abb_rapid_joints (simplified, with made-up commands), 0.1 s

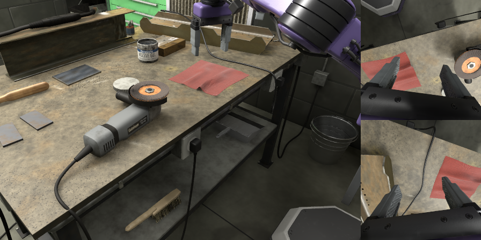R joints 143 -1 22 63 18 -94 21, 593 -106 1068, 5 7 -100, -46 89 4, 83. L joints 139 47 52 86 -20 -116 42, 528 300 1058, -1 0 -100, 43 90 0, 83. Torso joints 661. Camera 79 936 1350, 54 -61 -58, -75 -67 1
T_ROB_R: MoveAbsJ [143.1,-0.8,22.3,62.8,18.4,-93.7,20.5], v10, fine, tool0;
T_ROB_R: g_MoveTo 83.0;
T_ROB_L: MoveAbsJ [138.8,46.6,52.5,85.6,-20.3,-115.9,42.5], v10, fine, tool0;
T_ROB_L: g_MoveTo 83.0;
Set_torso [660.6];

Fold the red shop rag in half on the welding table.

T_ROB_R: MoveAbsJ [137.2,0.8,29.1,59.0,12.9,-89.4,-2.6], v300, fine, tool0;
T_ROB_R: g_MoveTo 79.0;
T_ROB_L: MoveAbsJ [128.1,40.6,61.3,76.3,-23.2,-116.5,20.3], v500, fine, tool0;
T_ROB_L: g_MoveTo 79.0;
